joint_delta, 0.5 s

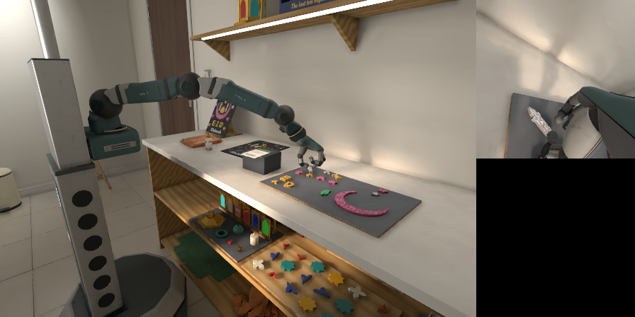R joints 46 73 40 29 -5, 616 -560 25, -4 -4 -100, 75 -67 0, 7, tips 17 31 107, 18 63 108, 7 43 74. Torso joints 615. Base. Camera -195 -1080 379, 61 72 -32, 76 -65 -2

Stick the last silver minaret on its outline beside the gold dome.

R498522484492489501t500500500i499500500m500500500 B500500500
